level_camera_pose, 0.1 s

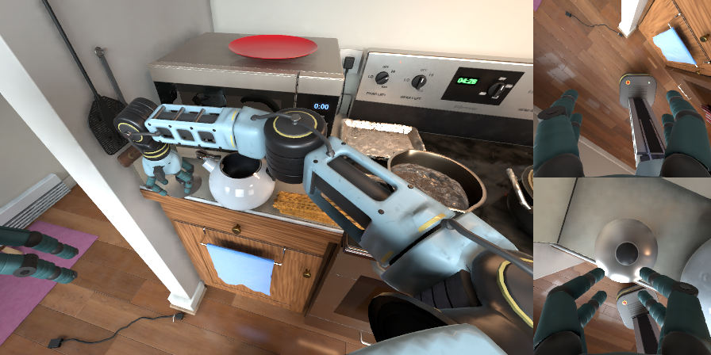R -250 436 418, -3 99 17, 99 0 17, 44, tips 18 -30 131, 19 30 131, -19 30 131, -19 -30 131. L -320 281 96, 0 100 0, 87 0 50, 112, tips 19 66 131, 19 -66 131, -19 -66 131, -19 66 131. Camera 479, 0 70 72, 100 0 0
R438609355497599517599500517044t500500500i500500500m500500500r500500500 L420570274500600500587500550112t500500500i500500500m500500500r500500500

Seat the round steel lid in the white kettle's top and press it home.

R439611359496599513596500527045t500499500i500499500
